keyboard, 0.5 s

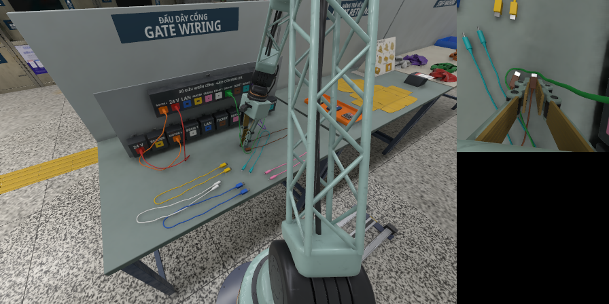R 86 603 696, -17 98 -11, -54 0 84, 15. Base. Head -29 44. Camera 630, 0 70 71, 100 0 0

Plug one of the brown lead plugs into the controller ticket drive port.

> d25 r71 w16 e12 x15
